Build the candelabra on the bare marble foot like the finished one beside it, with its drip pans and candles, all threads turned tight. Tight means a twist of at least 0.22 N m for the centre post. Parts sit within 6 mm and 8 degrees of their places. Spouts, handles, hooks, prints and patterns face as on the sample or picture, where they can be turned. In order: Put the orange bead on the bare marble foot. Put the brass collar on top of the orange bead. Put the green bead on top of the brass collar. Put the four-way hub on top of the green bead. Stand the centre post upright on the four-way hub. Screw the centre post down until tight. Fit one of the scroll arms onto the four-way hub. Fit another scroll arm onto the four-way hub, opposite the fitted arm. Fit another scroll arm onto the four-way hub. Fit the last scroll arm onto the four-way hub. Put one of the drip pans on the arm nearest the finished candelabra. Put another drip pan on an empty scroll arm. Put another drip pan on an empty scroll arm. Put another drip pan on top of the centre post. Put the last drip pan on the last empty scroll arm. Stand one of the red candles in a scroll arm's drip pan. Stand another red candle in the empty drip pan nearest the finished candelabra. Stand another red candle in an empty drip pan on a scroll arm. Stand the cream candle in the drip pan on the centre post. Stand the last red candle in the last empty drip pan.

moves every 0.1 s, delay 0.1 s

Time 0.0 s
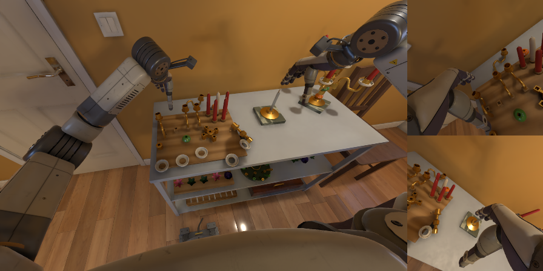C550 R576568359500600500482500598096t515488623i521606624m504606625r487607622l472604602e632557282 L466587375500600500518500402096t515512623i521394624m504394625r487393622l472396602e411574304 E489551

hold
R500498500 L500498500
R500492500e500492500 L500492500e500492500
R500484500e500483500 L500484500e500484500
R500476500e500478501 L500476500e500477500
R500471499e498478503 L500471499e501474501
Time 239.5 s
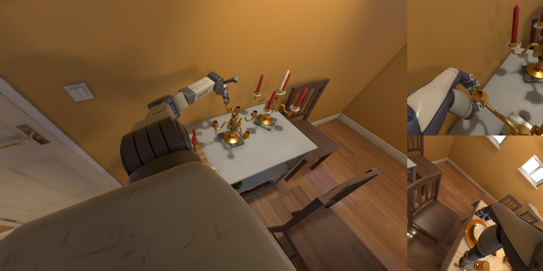C549 R635569194501600502590498543096t515488623i521606624m504606625r487607622l472604602e577559117 L536640446530595497487501401020t516472624i527437625m506438625r490457556l478458551e463590360 E566550

L500508500
L500505500
Lt508462482i493525489m499517492
hold
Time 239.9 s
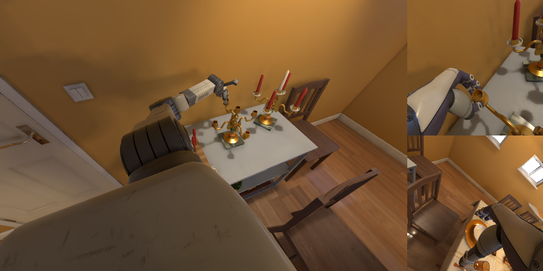C549 R635569194501600502590498543096t515488623i521606624m504606625r487607622l472604602e577559117 L536642446530595498486502401020t516472624i526437625m506438625r490457556l478458551e464591360 E566550

hold
hold
hold
L500504500
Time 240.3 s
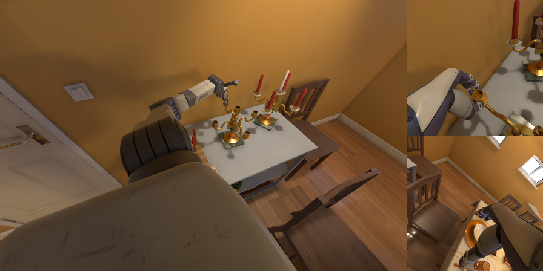C549 R635569194501600502590498543096t515488623i521606624m504606625r487607622l472604602e577559117 L536642446529596498486502401020t516472624i525436626m506438625r490457556l478458551e463591360 E566550

L500509499
L500512499
L501512499
hold
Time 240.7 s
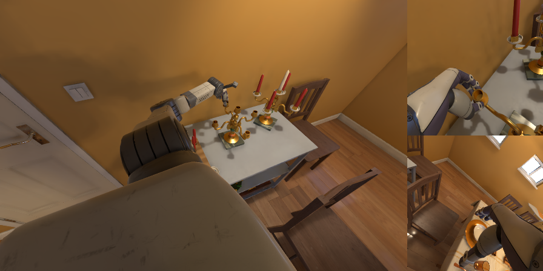C549 R635569194501600502590498543096t515488623i521606624m504606625r487607622l472604602e577559117 L536647446529596498486502401020t516472624i525436626m506438625r490457556l478458551e465592359 E566550

hold
hold
hold
hold
L500500500t503479493i496513495m500509496
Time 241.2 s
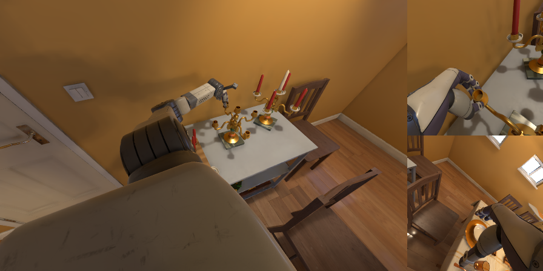C549 R635569194501600502590498543096t515488623i521606624m504606625r487607622l472604602e577559117 L536647446530596498486502401020t516472624i525436626m506438625r490457556l478458551e465593359 E566550

Lt499500500i500501500m500501500
Lt500502500i500498500m500498500
Lt501504500i501496500m500495500
Lt501507499i500491499m500489500r500501502l500501501
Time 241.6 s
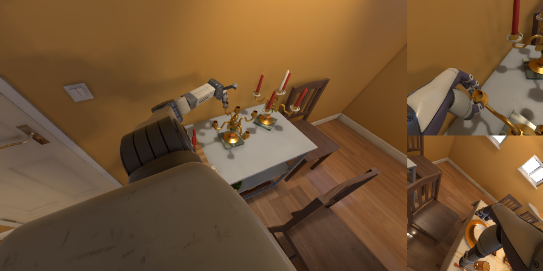C549 R635569194501600502590498543096t515488623i521606624m504606625r487607622l472604602e577559117 L536647446530595498486502401025t516475624i525433626m505436625r490457556l478458551e465593359 E566550

Lt500506500i499492499m500489500r500502504l501503503
Lt499503500m501493500r500501503l500501504
Li499499500m501498500r500501506l501501506
Lt499499500i499501500m501501500l501501505
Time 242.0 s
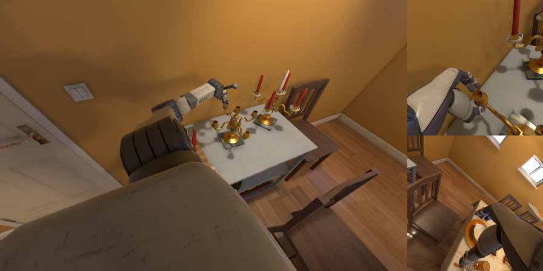C549 R635569194501600502590498543096t515488623i521606624m504606625r487607622l472604602e577559117 L536647446530595498486502401039t515480624i524426625m506426625r490459561l478460555e465593359 E566550

Lr500501505l501501504
Li500501500m500501500r500500502
Lr500500502l500500501
Ll500500501
L500497500t500507500i500493500m500493500
L500484499t500517500i500483500m500482500
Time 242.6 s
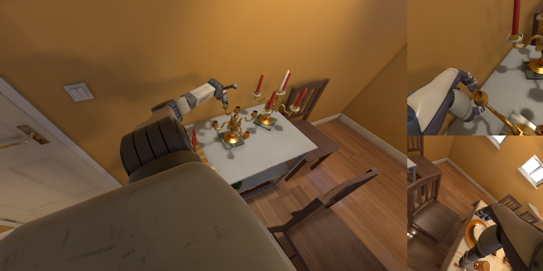C549 R635569194501600502590498543096t515488623i521606624m504606625r487607622l472604602e577559117 L536647446530595498486502401038t515480624i524427625m506427625r490460566l478461559e465593359 E566550

L500471496500500501500m500484500
L497469480499498505500
L494478462498497509500t500504500
L492489449498496511500
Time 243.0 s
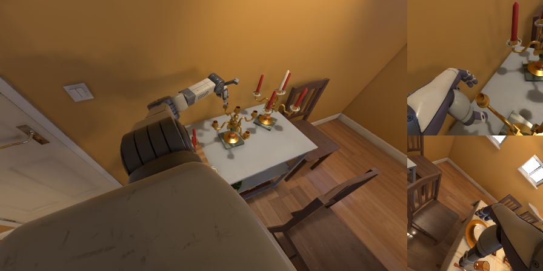C549 R635569194501600502590498543096t515488623i521606624m504606625r487607622l472604602e577559117 L535638441526597498488501401070t515496624i524410625m507410625r490460566l478461560e457588360 E566550

L492496444498496512500
L492500442498495513500e481490497
L492501442497495514500
L491501442497496514500
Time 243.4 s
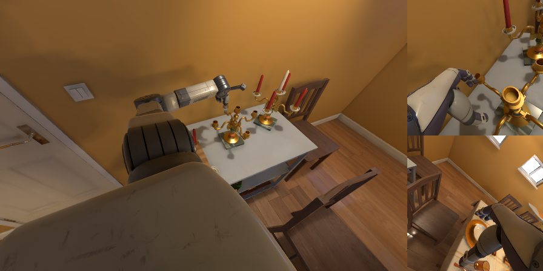C549 R635569194501600502590498543096t515488623i521606624m504606625r487607622l472604602e577559117 L531636420510599497494498400072t515497624i524410625m507410625r490460566l478461560e449584359 E566550

L491501442497496513500
L491502442497496513500
L491504442497495513500
L492510444497495513500e509508500
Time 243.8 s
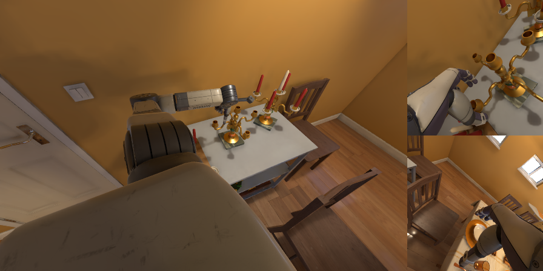C549 R635569194501600502590498543096t515488623i521606624m504606625r487607622l472604602e577559117 L527636397493600494501494400072t515497624i524410625m507410625r490460566l478461560e449584358 E566550

L492517446497495513500
L493527450497496512500
L494536454497497511500
L495544463498497509500
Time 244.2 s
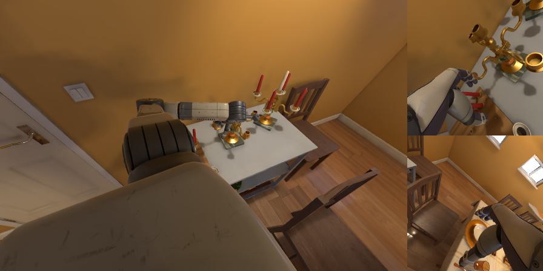C549 R635570194501600502590498543096t515488623i521606624m504606625r487607622l472604602e577559117 L523644377478597491508492401072t515497624i524410625m507410625r490460566l478461560e453592356 E566550

L495549469498497507500
L496552473498498506500
L496553475499498506500
L496554475499498506500
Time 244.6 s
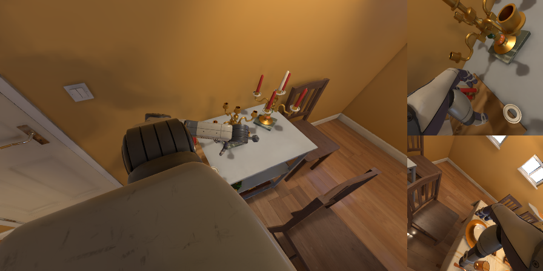C549 R635569194501600502590498543096t515488623i521606624m504606625r487607622l472604602e577559117 L521663364468594487513491401072t515497624i524410625m507410625r490460566l478461560e457605348 E566550

L496551476499498505500e511524481
L497545478499499504500
L498535483500499503500
L499520491
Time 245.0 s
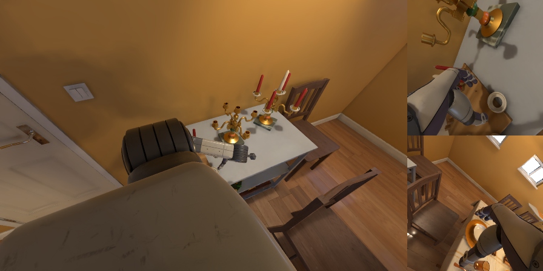C549 R635569194501600502590498543096t515488623i521606624m504606625r487607622l472604602e577559117 L519682355462592486515491402072t515497624i524410625m507410625r490460566l478461560e461613341 E566550

hold
L499501500500500500500
hold
hold
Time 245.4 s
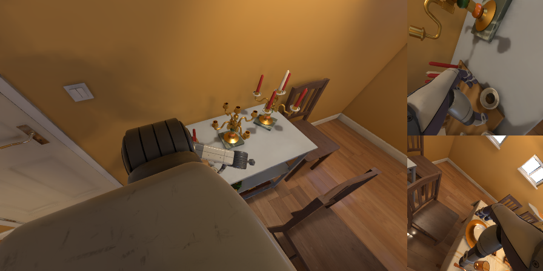C549 R635569194501600502590498543096t515488623i521606624m504606625r487607622l472604602e577559117 L519685354462591486516491402072t515497624i524410625m507410625r490460566l478461560e462614340 E566550

L498510500
L497519499
L495525498499500500500
L496523498
L496519498
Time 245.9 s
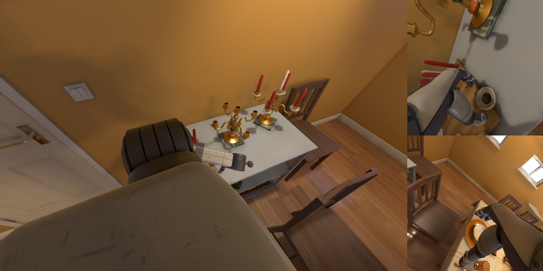C549 R635569194501600502590498543096t515488623i521606624m504606625r487607622l472604602e577559117 L517692353461591485516490402072t515497624i524410625m507410625r490460566l478461560e462616337 E566550

L497515499
hold
hold
L500500500
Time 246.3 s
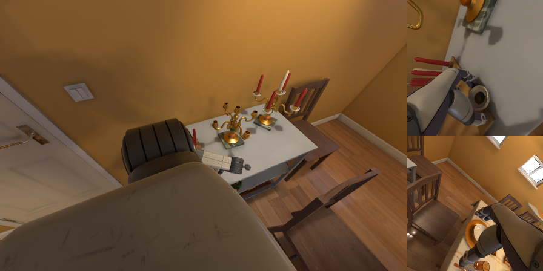C549 R635569194501600502590498543096t515488623i521606624m504606625r487607622l472604602e577559117 L516697353462591485516490402072t515497624i524410625m507410625r490460566l478461560e462617336 E566550

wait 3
Lt500494500i500507500m500505500
hold
Lt500494500i500506500m500505500
Lt500495500i500506500m500505500
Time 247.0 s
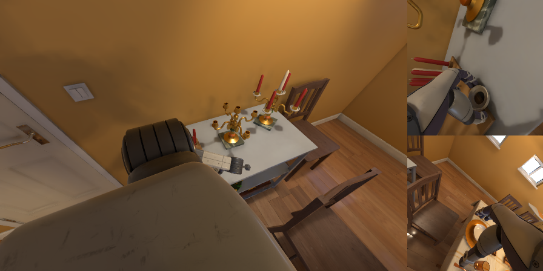C549 R635569194501600502590498543096t515488623i521606624m504606625r487607622l472604602e577559117 L516697353462591485516490402061t515492624i524417625m506415625r490460566l478461560e462617336 E566550

Lt500495500i500506500m500505500
Lt500495500i500505500m500505500
Lt500501500i499500500m500505500
Lt500501500m500505500
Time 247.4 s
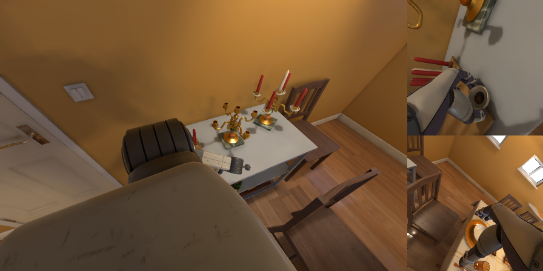C549 R635569194501600502590498543096t515488623i521606624m504606625r487607622l472604602e577559117 L516697353462591485516490402054t515489624i524420625m506420625r490460566l478461560e462617336 E566550

Lt500497500i500501500m500501500
Lt501490500i500504500m500501500r500500499l501500499
Lt501484499i500507500m500504499r500500497l501500497
Lt501484498i499507499m500506498
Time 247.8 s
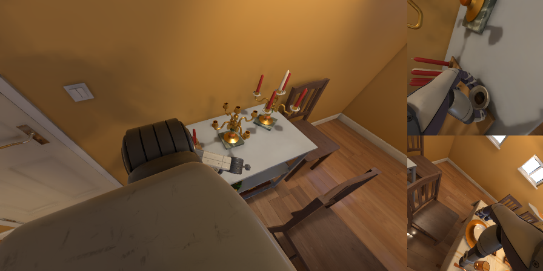C549 R635569194501600502590498543096t515488623i521606624m504606625r487607622l472604602e577559117 L516697353462591485516490402052t515488624i524421625m506421625r490460565l479461559e462617336 E566550

L500498500t501484498i499509499m500508498r500500497l501500497
L501486500r500500497l501499497
L503471503500501499500e494489512
L509458511500503498500r500500497l500500498e495484518
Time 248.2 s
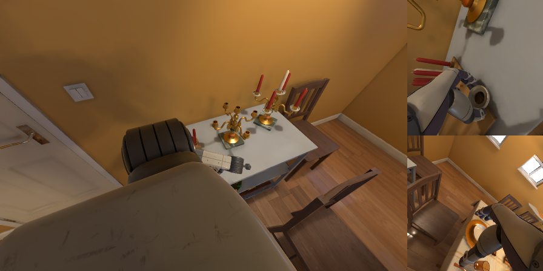C549 R635569194501600502590498543096t515488623i521606624m504606625r487607622l472604602e577559117 L517692353462591485516490402051t515487624i524421625m507421625r490460561l479460555e461616338 E566550

L515454520500504497500l500500498e499481521
L521453524500505497500r500499497l500500498e503482521
L523453526500506496500
L522453526500506496500
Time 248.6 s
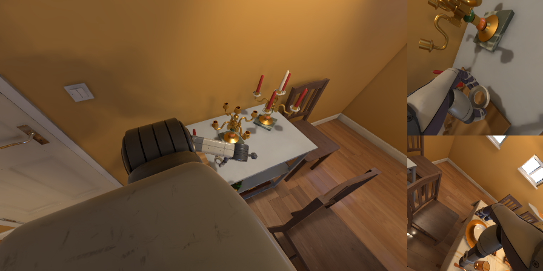C549 R635570194501600502590498543096t515488623i521606624m504606625r487607622l472604602e577559117 L524674361465593488509490401051t515487624i524421625m507421625r490459558l479460553e461609346 E566550

L522452526500506496500t500485498r500499498l500499499
L522452526500506496500
L522453526500506496500
L522453527500506496500r499499499l500499499
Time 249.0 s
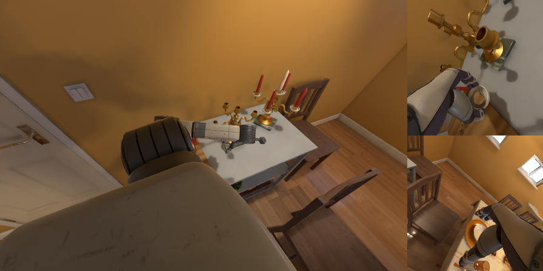C549 R635569194501600502590498543096t515488623i521606624m504606625r487607622l472604602e577559117 L533655372470595490500490401051t514487624i524421625m507421625r490458556l478459552e464602353 E566550

L523453526500506496500
L523454526500506496500e513482516
L523455528501506496500
L526460532501507495500
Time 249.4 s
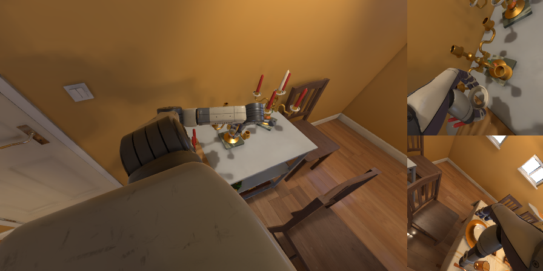C549 R635569194501600502590498543096t515488623i521606624m504606625r487607622l472604602e577559117 L542637382474596493491490401051t514487624i524421625m507421625r490458556l478458551e469595359 E566550

L529468535500508495500
L533478539500509494500
L536489542500509493500
L536501543501509493500
